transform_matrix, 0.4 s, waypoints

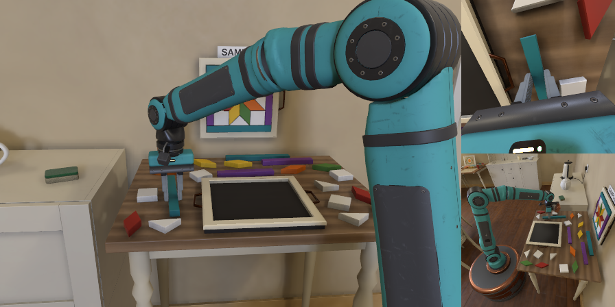R 699 206 30, 0 -1 -100, 21 98 -1, 24. Base. Camera -121 414 424, 86 -39 -31, -41 -91 1
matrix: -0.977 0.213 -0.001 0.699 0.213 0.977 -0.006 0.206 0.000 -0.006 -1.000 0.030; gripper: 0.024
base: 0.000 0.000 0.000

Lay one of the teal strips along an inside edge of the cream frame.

matrix: -1.000 0.020 0.000 0.672 0.020 1.000 -0.004 0.177 0.000 -0.004 -1.000 0.077; gripper: 0.001
